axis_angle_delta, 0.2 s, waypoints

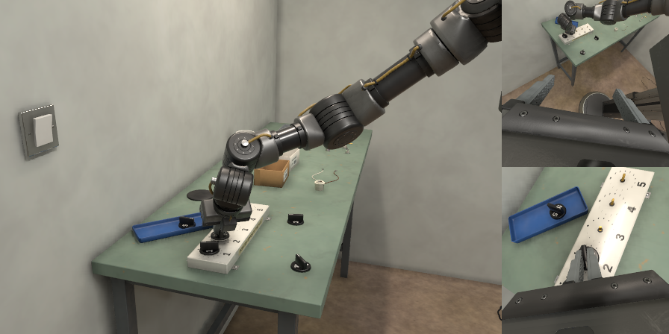R 510 -585 57, -11 -63 -77, -98 18 0, 8. L 391 64 485, -5 -73 -68, -100 6 1, 110. Camera 904 348 554, -43 -84 -32, -89 45 0

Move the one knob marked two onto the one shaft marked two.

right position: 0.0 0.0 -0.9; rotation: 0.93 0.11 0.36 0.4; gripper: 0.0
left position: 0.1 -0.1 0.0; rotation: 0.72 0.70 0.02 0.1
